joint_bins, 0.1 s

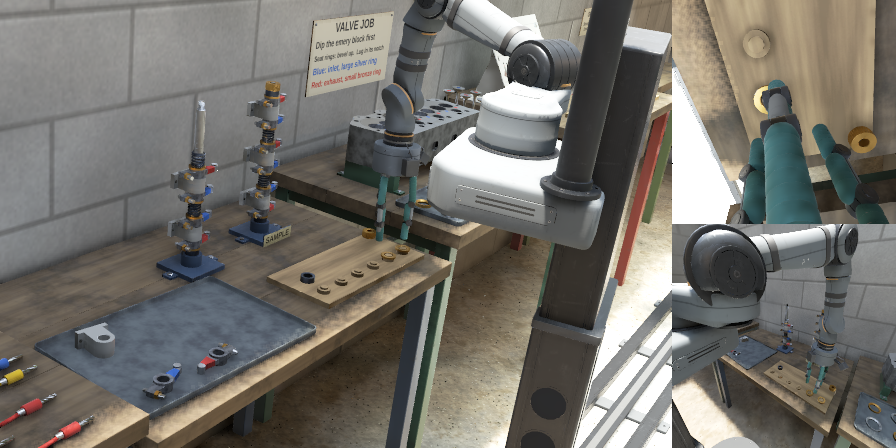R joints 91 -62 67 105 2 14 -146, 342 -307 72, -6 5 -100, 95 32 -4, 56. Torso joints 835. Base. Camera -172 1478 812, 31 -87 -37, -92 -38 12

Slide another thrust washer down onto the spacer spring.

127 128 136 124 131 124 127 112 128 128 128 128
